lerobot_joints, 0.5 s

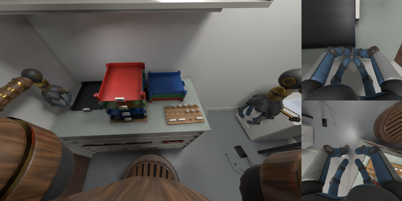R joints 96 89 -91 124 86 -96 -42, 438 -561 214, -9 -10 -99, 35 93 -12, 38, tips 0 -29 179, 28 0 179, 0 29 179, -29 0 179. L joints 94 79 -94 92 -102 86 -131, 502 731 97, 1 0 -100, -63 -78 0, 23, tips 0 22 178, 21 0 178, 0 -21 177, -20 1 177. Torso joints 329. Base. Head 5 54. Camera 107 8 765, 59 5 -81, 9 -100 0
{"right_j1.pos": 95.9, "right_j2.pos": 89.5, "right_j3.pos": -91.4, "right_j4.pos": 123.7, "right_j5.pos": 86.2, "right_j6.pos": -96.1, "right_j7.pos": -41.5, "right_grip.pos": 19, "right_thumb_x.pos": 0.0, "right_thumb_y.pos": -29.0, "right_thumb_z.pos": 178.6, "right_index_x.pos": 28.2, "right_index_y.pos": -0.4, "right_index_z.pos": 179.0, "right_middle_x.pos": 0.0, "right_middle_y.pos": 28.7, "right_middle_z.pos": 179.0, "right_ring_x.pos": -28.8, "right_ring_y.pos": -0.1, "right_ring_z.pos": 178.9, "left_j1.pos": 94.4, "left_j2.pos": 78.5, "left_j3.pos": -94.1, "left_j4.pos": 92.2, "left_j5.pos": -101.5, "left_j6.pos": 86.0, "left_j7.pos": -130.5, "left_grip.pos": 12, "left_thumb_x.pos": 0.0, "left_thumb_y.pos": 22.0, "left_thumb_z.pos": 178.0, "left_index_x.pos": 21.3, "left_index_y.pos": 0.2, "left_index_z.pos": 177.9, "left_middle_x.pos": 0.1, "left_middle_y.pos": -20.8, "left_middle_z.pos": 177.1, "left_ring_x.pos": -20.4, "left_ring_y.pos": 0.6, "left_ring_z.pos": 177.4, "t1.pos": 329.5, "forward.pos": 0.0, "left.pos": 0.0, "turn_left.pos": 0.0, "pan.pos": 5.3, "tilt.pos": 53.7}

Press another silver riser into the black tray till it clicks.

{"right_j1.pos": 95.9, "right_j2.pos": 89.4, "right_j3.pos": -91.4, "right_j4.pos": 123.6, "right_j5.pos": 86.2, "right_j6.pos": -96.1, "right_j7.pos": -41.6, "right_grip.pos": 20, "right_thumb_x.pos": 0.0, "right_thumb_y.pos": -29.0, "right_thumb_z.pos": 178.6, "right_index_x.pos": 28.5, "right_index_y.pos": -0.5, "right_index_z.pos": 179.2, "right_middle_x.pos": 0.0, "right_middle_y.pos": 28.7, "right_middle_z.pos": 179.3, "right_ring_x.pos": -28.4, "right_ring_y.pos": 0.5, "right_ring_z.pos": 179.2, "left_j1.pos": 93.6, "left_j2.pos": 82.9, "left_j3.pos": -88.1, "left_j4.pos": 99.5, "left_j5.pos": -94.5, "left_j6.pos": 92.3, "left_j7.pos": -123.4, "left_grip.pos": 20, "left_thumb_x.pos": 0.0, "left_thumb_y.pos": 29.9, "left_thumb_z.pos": 179.0, "left_index_x.pos": 29.2, "left_index_y.pos": 0.2, "left_index_z.pos": 178.1, "left_middle_x.pos": 0.2, "left_middle_y.pos": -29.7, "left_middle_z.pos": 179.2, "left_ring_x.pos": -29.6, "left_ring_y.pos": 0.6, "left_ring_z.pos": 178.1, "t1.pos": 329.5, "forward.pos": -0.2, "left.pos": -0.3, "turn_left.pos": 0.0, "pan.pos": 5.3, "tilt.pos": 53.7}
